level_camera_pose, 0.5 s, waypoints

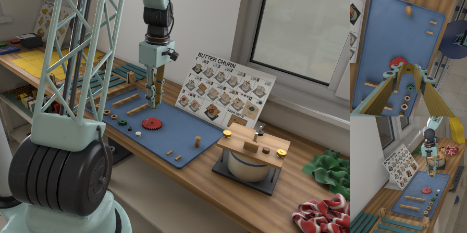R -49 546 998, -2 100 1, -54 0 -84, 30. Base. Camera 716, 3 53 85, 100 -7 0
R488636500498600501446500416030 B500500500

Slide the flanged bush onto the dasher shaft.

R529624476500600500451500413000
